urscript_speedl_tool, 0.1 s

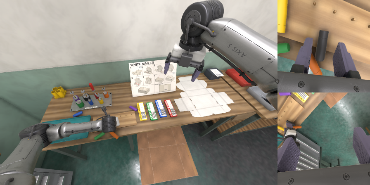R 161 249 313, 0 100 0, 91 0 -42, 94. L -181 660 287, -16 89 42, 94 0 35, 38. Camera 740, 0 76 65, 100 0 0

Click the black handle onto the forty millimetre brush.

speedl(in_tool([0.000, 0.000, 0.000, 0.00, 0.00, 0.00]), a=5) # right
rq_move(0) # right
speedl(in_tool([-0.039, 0.000, 0.076, -0.01, 0.02, 0.04]), a=5) # left
rq_move(151) # left
